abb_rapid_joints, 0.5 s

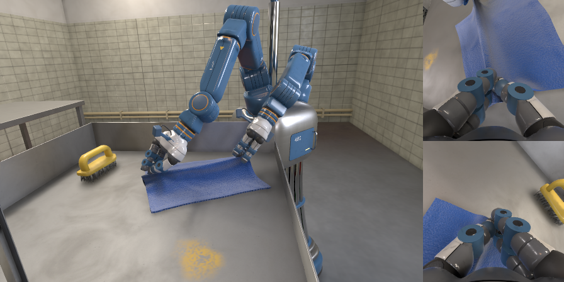R joints 38 37 -34 95 -87 22 -165, 211 -756 992, -20 -70 -69, -96 0 29, 0, tips 0 -2 114, 17 6 119, -18 7 119. L joints -57 90 4 41 26 37 -4, 307 -512 999, -15 -67 -73, -77 54 -34, 0, tips 0 7 115, 16 -4 118, -17 -10 120. Torso joints 253. Camera 812 -989 1275, -77 56 -32, 60 80 -4
T_ROB_R: MoveAbsJ [37.8,36.5,-33.9,94.9,-87.5,22.4,-164.8], vmax, fine, tool0;
T_ROB_R: g_MoveTo 0.0;
T_ROB_R: Set_thumb [0.0,-2.1,114.1];
T_ROB_R: Set_index [16.7,5.7,118.6];
T_ROB_R: Set_middle [-17.8,6.7,119.0];
T_ROB_L: MoveAbsJ [-56.7,90.1,4.1,41.4,26.3,37.4,-3.7], vmax, fine, tool0;
T_ROB_L: g_MoveTo 0.0;
T_ROB_L: Set_thumb [0.0,6.7,115.4];
T_ROB_L: Set_index [15.6,-4.4,117.9];
T_ROB_L: Set_middle [-17.4,-10.0,120.4];
Set_torso [253.3];

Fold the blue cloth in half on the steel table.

T_ROB_R: MoveAbsJ [36.1,26.7,-32.0,93.5,-83.2,19.6,-166.2], vmax, fine, tool0;
T_ROB_R: Set_thumb [0.0,4.6,109.5];
T_ROB_R: Set_index [14.8,-2.4,114.5];
T_ROB_R: Set_middle [-15.2,-2.7,114.4];
T_ROB_L: MoveAbsJ [-59.9,82.3,-0.1,44.2,21.2,28.7,-7.1], vmax, fine, tool0;
T_ROB_L: Set_thumb [0.0,-4.1,110.0];
T_ROB_L: Set_index [15.3,0.9,115.3];
T_ROB_L: Set_middle [-15.2,1.2,114.8];
